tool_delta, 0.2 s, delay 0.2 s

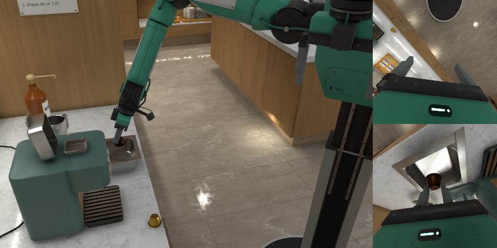R -267 710 1091, -37 93 0, 2 1 -100, 31. L 266 254 567, 0 100 0, 87 0 -49, 110. Camera 825, 0 51 86, 100 0 0

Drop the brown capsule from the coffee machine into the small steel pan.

R503501507500500500470 L500500500500500500500
